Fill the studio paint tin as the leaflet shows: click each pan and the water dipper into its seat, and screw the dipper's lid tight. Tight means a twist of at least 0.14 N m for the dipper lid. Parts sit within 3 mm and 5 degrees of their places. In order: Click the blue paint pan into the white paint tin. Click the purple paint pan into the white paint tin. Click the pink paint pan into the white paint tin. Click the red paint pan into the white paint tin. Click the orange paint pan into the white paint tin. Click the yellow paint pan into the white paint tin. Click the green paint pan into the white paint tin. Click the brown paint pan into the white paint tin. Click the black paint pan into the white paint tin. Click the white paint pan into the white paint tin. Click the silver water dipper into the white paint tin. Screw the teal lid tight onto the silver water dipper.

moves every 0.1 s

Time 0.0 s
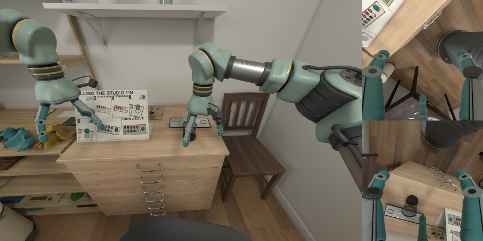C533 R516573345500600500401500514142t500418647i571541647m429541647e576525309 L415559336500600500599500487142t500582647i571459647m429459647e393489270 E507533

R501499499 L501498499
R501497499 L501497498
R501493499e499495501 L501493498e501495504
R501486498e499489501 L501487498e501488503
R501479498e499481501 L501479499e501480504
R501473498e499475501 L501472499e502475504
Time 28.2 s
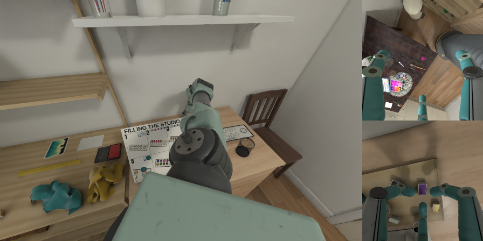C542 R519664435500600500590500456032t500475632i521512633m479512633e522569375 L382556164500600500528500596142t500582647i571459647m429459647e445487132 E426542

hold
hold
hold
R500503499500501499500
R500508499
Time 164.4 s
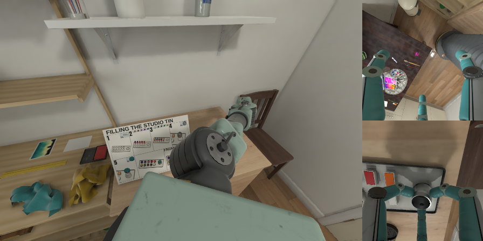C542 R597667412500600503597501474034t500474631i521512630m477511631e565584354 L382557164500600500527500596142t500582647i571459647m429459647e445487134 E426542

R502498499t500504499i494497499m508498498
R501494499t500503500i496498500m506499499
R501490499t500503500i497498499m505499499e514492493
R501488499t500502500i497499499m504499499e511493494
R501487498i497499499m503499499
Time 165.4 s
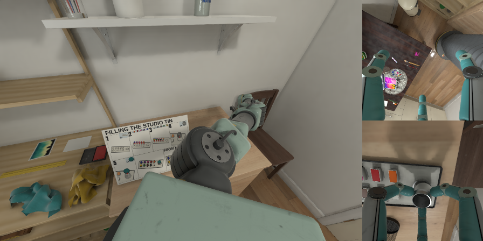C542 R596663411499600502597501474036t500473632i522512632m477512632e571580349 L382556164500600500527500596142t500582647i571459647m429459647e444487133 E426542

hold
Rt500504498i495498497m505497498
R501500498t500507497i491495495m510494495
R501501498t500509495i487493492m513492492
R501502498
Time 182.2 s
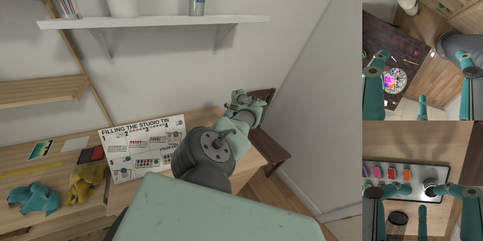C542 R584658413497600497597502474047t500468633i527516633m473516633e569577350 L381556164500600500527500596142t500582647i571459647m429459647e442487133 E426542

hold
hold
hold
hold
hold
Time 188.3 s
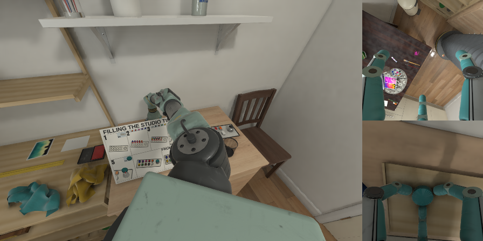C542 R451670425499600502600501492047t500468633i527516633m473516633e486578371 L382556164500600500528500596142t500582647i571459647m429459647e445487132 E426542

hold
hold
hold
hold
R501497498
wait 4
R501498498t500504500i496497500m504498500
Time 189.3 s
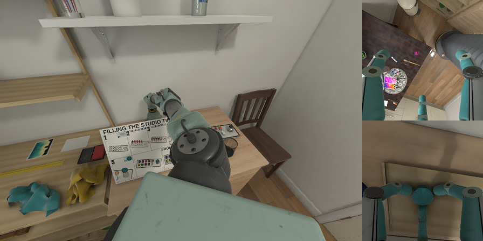C542 R451670425499600502600501492047t500468633i527516633m473516633e486578371 L382556164500600500527500596142t500582647i571459647m429459647e445487132 E426542

hold
Ri496497500m504498500
Rt500506500i496497500m504498500
Rt500501500i500500499m504498500
R501497498t500502499i497498498m502499499
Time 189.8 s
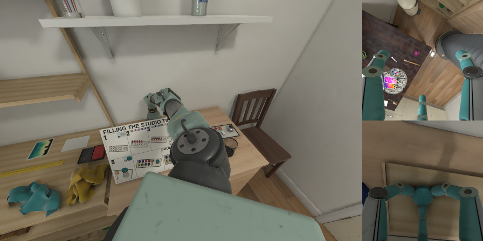C542 R451670425499600502600501492038t500473633i524514633m477514633e486578371 L382556164500600500527500596142t500582647i571459647m429459647e445487132 E426542

R502495498t500504497i494496496m505497496
R501492498m504497497
R501487499t500504498
R501480498i495497498
R501479498
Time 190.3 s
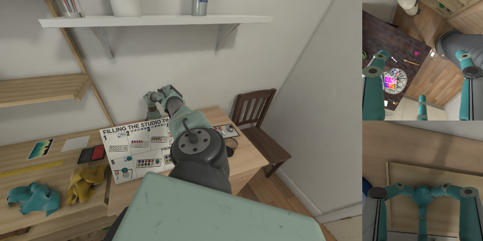C542 R451666425499600502600501492037t500473632i523514632m477513632e488575372 L382556164500600500527500596142t500582647i571459647m429459647e445487132 E426542

R501484498
hold
hold
hold
hold
R504493498
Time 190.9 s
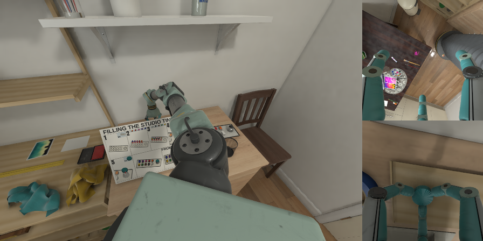C542 R451663425499600502600501492037t500473632i523514632m477513632e490572373 L382556164500600500527500596142t500582647i571459647m429459647e445487132 E426542

R509488498e508488504
R522483497500499500500
R534481496
R551485495500497500500
R562491494500497500500
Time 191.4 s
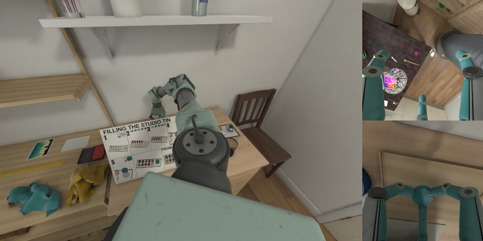C542 R463658424499600503600501494037t500473632i523514632m477513632e502565376 L382556164500600500527500596142t500582647i571459647m429459647e445487132 E426542

R569496493499496500500
R571498493499496500500
R571498493499496500500
R571498493500496500500
R571498493500496500500
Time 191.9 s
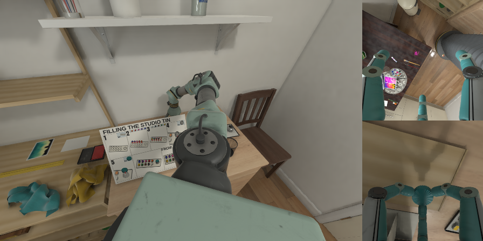C542 R491658421499600502600501499037t500473632i523514632m477513632e527561375 L382556164500600500528500596142t500582647i571459647m429459647e445487132 E426542

R572498493500496500500
R572498493499496500500e549497483
R572498493499496500500
R572498493499496500500
R571498493
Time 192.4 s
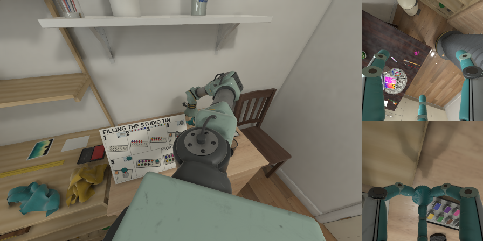C542 R520658419499600501600501505037t500473632i523514632m477513632e548559368 L382556164500600500528500596142t500582647i571459647m429459647e444487132 E426542

R572498494500497499500
R571498494500496499500e533499480
R572498494500496499500e532503480
R571499493500496500500
R572499493500496500500i495496498m505498498
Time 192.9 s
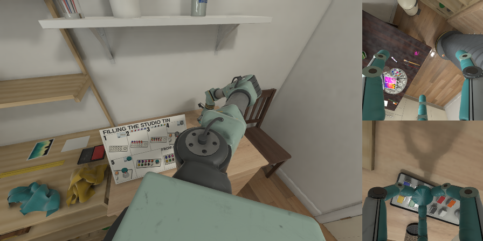C542 R549658417499600501599500510037t500473632i523514632m477513632e562559360 L382557164500600500527500596142t500582647i571459647m429459647e444487133 E426542

R572499493500496500500
R572498494500496500500
R571498494500496500500
R570499494499496499500
R566500494500497499500e508526490
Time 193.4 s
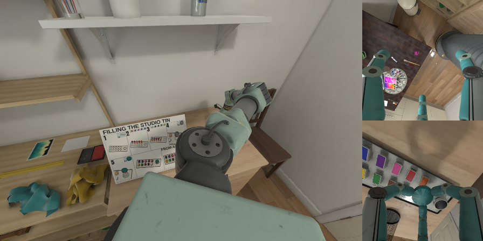C542 R578658414500600500599500516037t500473632i523513632m478514632e569563354 L382557164500600500528500596142t500582647i571459647m429459647e444487133 E426542

R555502495500497499500e503530493
R542505495e499531497
R526505496e495524501
R513504498e495515501
hold
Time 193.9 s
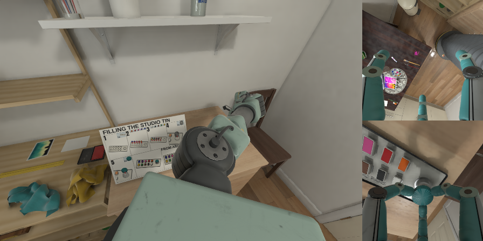C542 R592660413500600500598500518037t500473632i523513632m478514632e569574352 L381556164500600500527500596142t500582647i571459647m429459647e443487133 E426542

hold
R501498499500500500500
hold
hold
hold
R500501499
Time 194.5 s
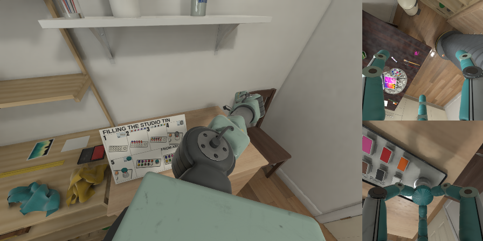C542 R592660413500600500598500518037t500473632i523513632m478514632e569574353 L382556164500600500527500596142t500582647i571459647m429459647e443487133 E426542

R501503498
R501505498
R501505498
R501505499e496511500
R500504499e497511499
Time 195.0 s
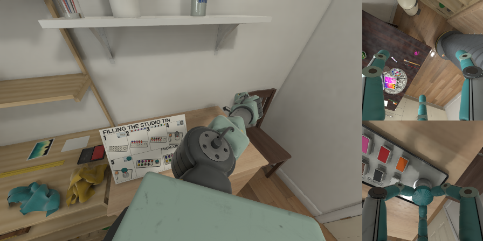C542 R592662413500600500598500518037t500473632i523513632m478514632e568576353 L382556164500600500527500596142t500582647i571459647m429459647e444487133 E426542

Rt500504498i494497498m505497498
Ri495497498m504497498
R501500498i494496498
Rt500505498i493496497m505496497
Rm506495497
hold
R501500498500512500500m505496497
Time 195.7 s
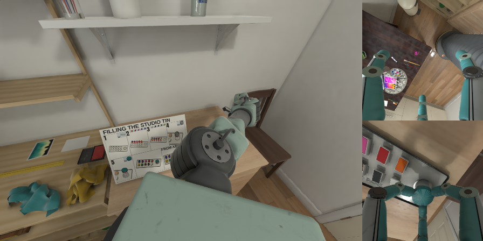C542 R592663413500600500598500518037t500474632i523514632m478513632e567579353 L382557164500600500528500596142t500582647i571459647m429459647e444487133 E426542

R501500499500534500500t500504499i494497498m505497498e500507498
R501500499500555500500i495497498m504497498
R501501499500568500500
R501500499500572500500
R501501499500573500500t500503498
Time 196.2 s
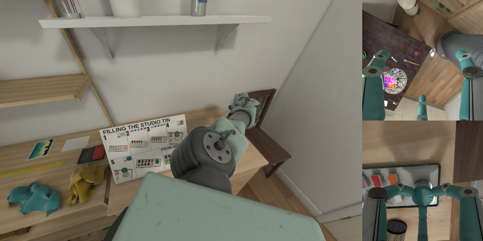C542 R592663413500600500588500452037t500474632i523514632m478513632e567580352 L382556164500600500528500596142t500582647i571459647m429459647e444487133 E426542

R501500499500573500500
R501500499500573500500t500503499
R501500499500560500500
R501500499501539500500i496498499m503498499
hold
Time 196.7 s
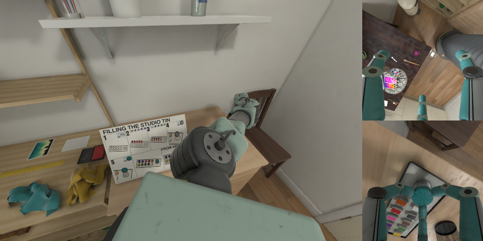C542 R592663413500600500517500402037t500473632i523514632m477513632e567580352 L382556164500600500527500596142t500582647i571459647m429459647e444487133 E426542

hold
hold
hold
R501500499500522500500
R501500499500545500500e499505499
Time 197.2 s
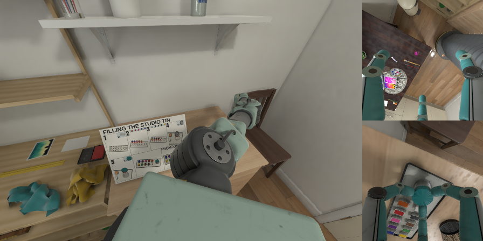C542 R592663413500600501509501400037t500473632i523514632m477513632e568580352 L382556164500600500528500596142t500582647i571459647m429459647e444487133 E426542

R501500499500564500500
R501500499500570500500
R501500498500571500500
R501500498500571500500
R501500498500572500500
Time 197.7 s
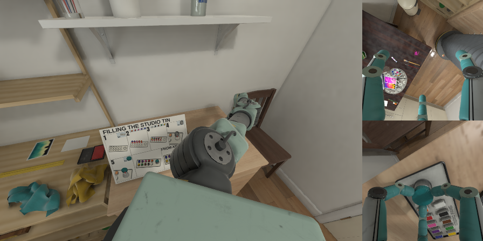C542 R592663413501600500426501433037t500473632i523514632m477513632e567581351 L382556164500600500527500596142t500582647i571459647m429459647e444487133 E426542

R501500498500572500500
R501500498500572500500
R501500498501572500500
R501500498501572500500
R501500498501572500500
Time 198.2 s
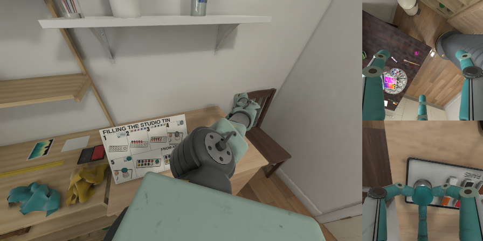C542 R592663413501600500404501527037t500473632i523514632m477513632e567582351 L382556164500600500528500596142t500582647i571459647m429459647e444487133 E426542

R500500498500571500500e498506499
R500500498500571501500
R500500498500572501500
R500500498500572500500
R500500498500572500500
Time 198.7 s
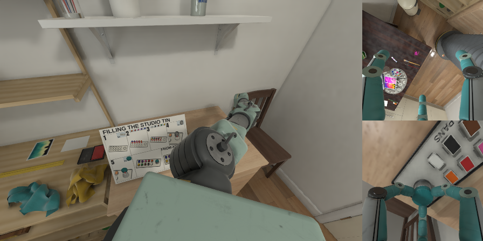C542 R592663413500600500470500595037t500474632i523514632m477514632e566583351 L382556164500600500528500596142t500582647i571459647m429459647e443487133 E426542

R500500498500568500500
R500499498500550500500
hold
Rm505497498
hold
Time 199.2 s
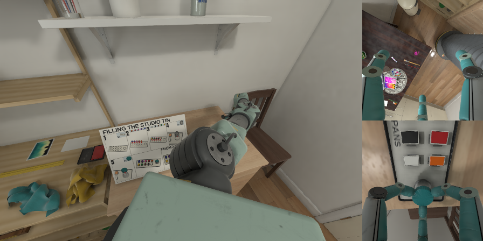C542 R592663413500600499532501595037t500474632i523514632m477514632e566584351 L382556164500600500528500596142t500582647i571459647m429459647e443487133 E426542

hold
Rt500502499i497497499m503497498
Rt500501500i499499500m501499500
Rt500499500i501500500m499500500
Rt500498500i502501500m498501500
R501500499t500496500i503502500m497501500
Rm497501500
Rm498501500
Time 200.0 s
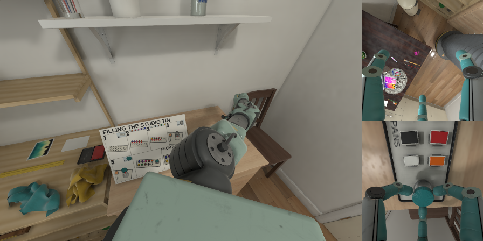C542 R592664413500600499533501594045t500470632i526516633m473516633e566584351 L382556164500600500527500596142t500582647i571459647m429459647e444487133 E426542

Rt500498500i501500500
R500498499i501500500
hold
hold
Ri501499500
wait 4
R501499499
hold
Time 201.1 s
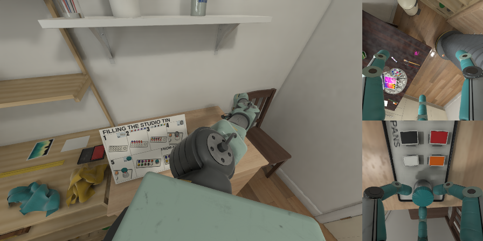C542 R592664413500600499533501594047t500468632i527515633m473516633e566584351 L382556164500600500527500596142t500582647i571459647m429459647e444487133 E426542

hold
hold
R500498499501478500500
R500498500501455500500
R501498499500436500500
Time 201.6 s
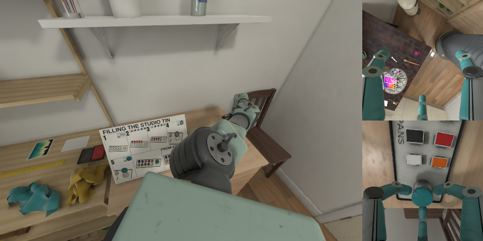C542 R592664413500600500515500599047t500468632i528515633m473516633e567584351 L382556164500600500528500596142t500582647i571459647m429459647e444487133 E426542

R501498499500430500500
R501498499500428500500
R501498499500427500500
R501497499500427500500
R501497500500428500500
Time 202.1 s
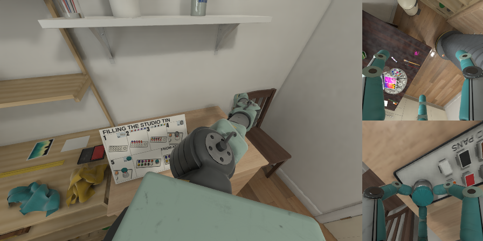C542 R592663413501600500424501565047t500468632i528515633m473516633e567582351 L382556164500600500527500596142t500582647i571459647m429459647e444487133 E426542

R501498500500428500500
R501498499500428500500
R501498499500428500500
R501498498500428500500e500502501
R501499499500428500500
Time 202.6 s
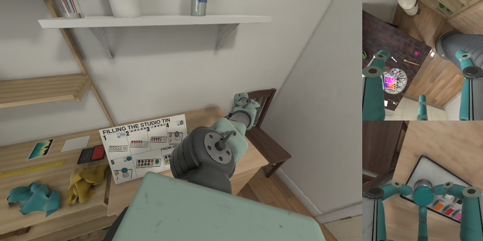C542 R592663413501600500405501470047t500468632i528515633m473516633e567581352 L382556164500600500528500596142t500582647i571459647m429459647e444487133 E426542

R500499499500428500500
R501499498500428500500
R500499499500427500500
R501498499500427500500
R501498499500428500500
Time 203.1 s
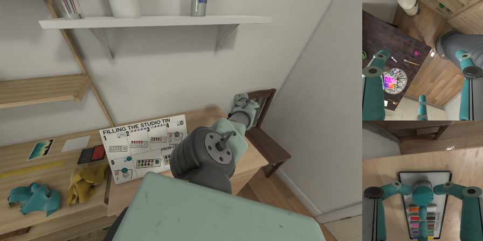C542 R592664413500600500476500403047t500468632i528515633m473516633e566582352 L382557164500600500527500596142t500582647i571459647m429459647e443487133 E426542

R501498499500428500500
R500499499500428500500
R500499499500428500500
R500499499500428500500
R500498499500428500500
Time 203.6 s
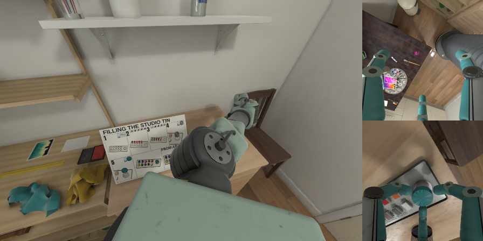C542 R592664413500600500562500422047t500468632i528515633m473516633e566581352 L382557164500600500527500596142t500582647i571459647m429459647e443487133 E426542

R501498499500431501500
R501498499500450501500
hold
R500499498500490500500
hold
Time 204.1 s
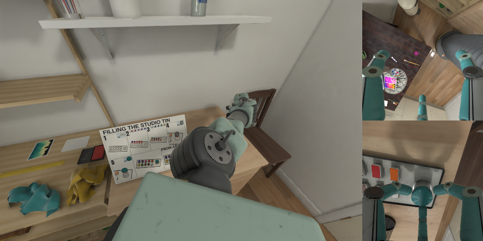C542 R592664413499600500599501485047t500468632i528515633m473516633e565581353 L382557164500600500527500596142t500582647i571459647m429459647e443487133 E426542

hold
hold
R501498499
hold
hold
hold
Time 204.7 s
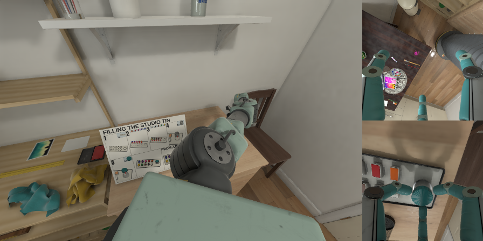C542 R592664413500600500599500485047t500468632i528515633m473516633e566581353 L382557164500600500527500596142t500582647i571459647m429459647e443487133 E426542

Rt500504501i495498500m504497500
hold
Rt500503500i495498500m504497500
Rt500506500i495497500m500499500
Rt500501500i498499500
Rt500503498i496497497m505497497
Rt500505496i493495495m509495495
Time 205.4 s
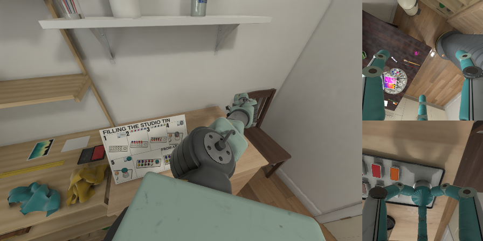C542 R592663413500600500599500485038t500473633i522513633m475514633e566580353 L382557164500600500527500596142t500582647i571459647m429459647e443487133 E426542

Rt500506497i492495495m509495496
R501498499501512500500i493496496e504504497
R501498499501533500500 L501499498
R501498499500553500500
R501498499500564500500
